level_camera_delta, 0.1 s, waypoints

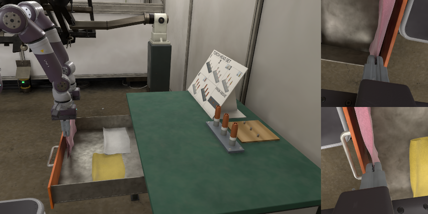R -380 576 977, -1 100 0, 98 1 20, 2. L -420 576 1177, 0 100 0, -98 0 -20, 2. Base. Camera 1414, 2 41 91, 100 -4 0

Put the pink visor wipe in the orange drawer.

R508512502500507500499 L507513501501506501499 B500500500
